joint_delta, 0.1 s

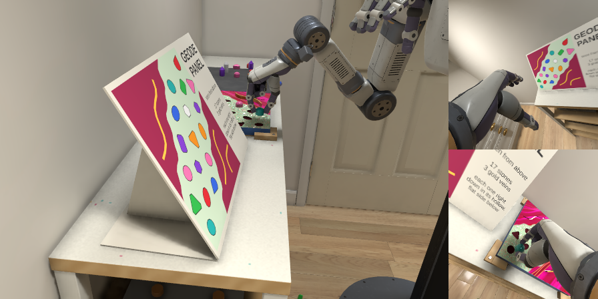R joints -9 14 12 139 1 -96 23, 397 -339 917, 3 -3 -100, 89 -46 4, 9, tips 15 29 124, 16 62 126, 7 45 62, -10 43 55, -22 42 51. L joints 125 17 -97 143 -113 99 -54, 381 22 1162, 35 0 -94, -94 -2 -35, 96, tips 15 12 123, 21 -106 124, 4 -106 125, -13 -107 122, -28 -104 102. Torso joints 739. Base. Camera 832 470 1257, -34 -82 -45, -93 37 2

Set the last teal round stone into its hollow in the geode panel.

R492490485484488524506491t502511497i501489497m500500500r500499500l501499500 L500499500500500500501500 B500500500
